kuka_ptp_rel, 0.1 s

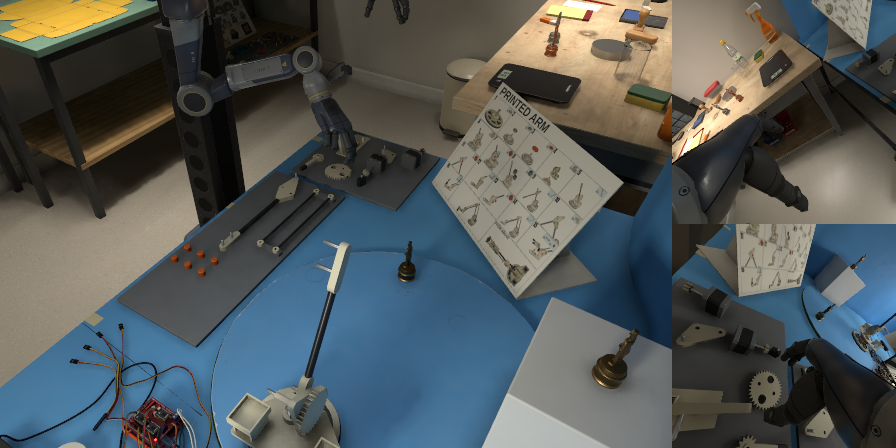R joints 83 -4 -113 101 -36 -81 54, 426 -100 74, 1 -3 -100, 90 -44 2, 76, tips 15 1 125, 24 92 125, 6 92 126, -10 40 66, -21 39 59. L joints -4 91 100 127 -53 -102 -122, 316 393 252, 0 0 -100, -100 0 0, 96, tips 15 12 123, 21 -106 124, 4 -106 125, -13 -107 122, -28 -104 102. Torso joints 624. Base. Camera 988 -1123 816, -37 67 -65, 88 48 -1

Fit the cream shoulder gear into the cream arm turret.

R: PTP_REL {A1 -0.42, A2 0.57, A3 0.20, A4 -0.71, A5 0.53, A6 0.71, A7 1.23}
R: GRIP(75.9)
